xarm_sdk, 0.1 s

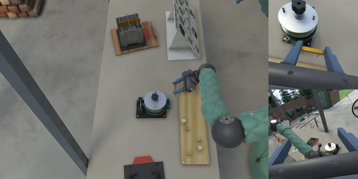R 687 -110 560, 44 89 -7, 89 -45 -12, 110. L 840 176 134, 70 25 -67, 33 -94 0, 53. Camera 589 1027 1484, 29 -47 -83, -92 -37 -10
right.set_servo_cartesian([687.2, -109.6, 559.7, -121.5, -82.1, 5.1])
right.set_gripper_position(850)
left.set_servo_cartesian([839.9, 175.5, 134.2, 179.9, -48.1, 19.6])
left.set_gripper_position(407)

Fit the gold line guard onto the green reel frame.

right.set_servo_cartesian([687.4, -109.5, 560.2, -121.5, -82.2, 5.1])
left.set_servo_cartesian([851.5, 220.7, 144.3, 180.1, -48.2, 19.6])
left.set_gripper_position(361)
